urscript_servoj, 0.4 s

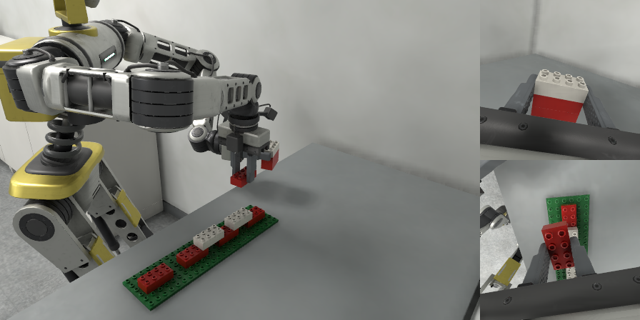R joints 95 35 -104 104 -89 78 14, 428 -120 132, 1 0 -100, 82 -58 1, 31. L joints 70 27 -120 107 139 75 -59, 503 26 125, 94 -35 0, -35 -94 0, 63. Torso joints 406. Base. Camera 410 -898 570, 1 89 -46, 100 -1 1
servoj([1.6633, 0.6057, -1.8127, 1.8146, -1.5485, 1.3640, 0.2437]) # right
rq_move(184) # right
servoj([1.2269, 0.4776, -2.0954, 1.8611, 2.4310, 1.3055, -1.0375]) # left
rq_move(108) # left
set_torso([0.406])
set_base([0.000, 0.000, 0.0000])

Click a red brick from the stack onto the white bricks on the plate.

servoj([1.6330, 0.8381, -1.9378, 1.9909, -1.6719, 1.2637, 0.3348]) # right
rq_move(254) # right
servoj([1.2370, 0.4742, -2.1052, 1.8639, 2.4375, 1.3116, -1.0320]) # left
rq_move(132) # left
set_torso([0.404])
set_base([0.000, 0.000, -0.0003])
